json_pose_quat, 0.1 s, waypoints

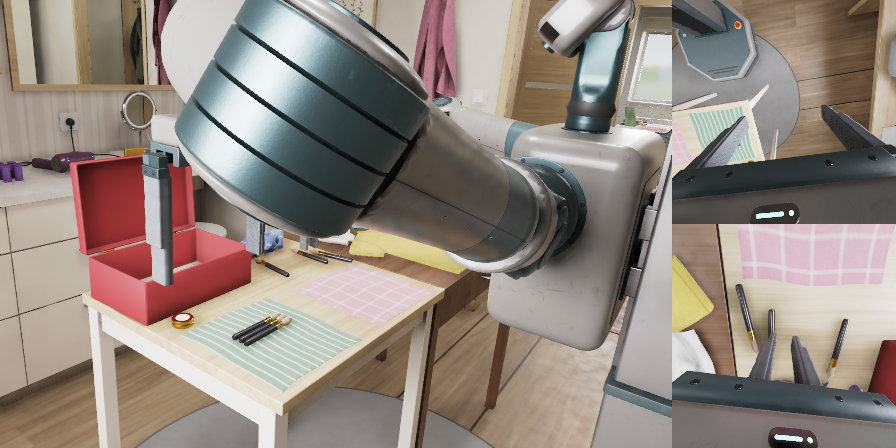R 720 -204 53, -1 1 -100, 12 99 1, 26. L 338 467 303, 1 0 -100, 1 100 0, 128. Base. Camera -111 859 534, 55 -78 -30, -80 -59 7
{"right": {"position": [0.720, -0.204, 0.053], "rotation": [0.003, -0.062, -0.998, -0.003], "gripper": 0.026}, "left": {"position": [0.338, 0.467, 0.303], "rotation": [0.003, 0.005, 1.000, 0.002], "gripper": 0.128}, "base": [0.000, 0.000, 0.000]}

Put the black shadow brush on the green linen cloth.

{"right": {"position": [0.733, -0.229, 0.017], "rotation": [0.002, -0.015, -1.000, 0.002]}, "left": {"position": [0.338, 0.468, 0.303], "rotation": [0.002, 0.005, 1.000, 0.003]}}
